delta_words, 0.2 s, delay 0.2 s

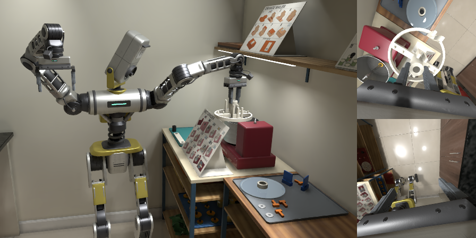R -465 232 1223, 0 100 0, -95 0 -33, 110. L 290 350 1595, 0 100 0, -86 0 -51, 33. Base. Camera 749, 1 27 96, 100 -2 0

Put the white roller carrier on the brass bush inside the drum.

R near 1 tipaway 0 L up 1 near 1 close 10 B431501496
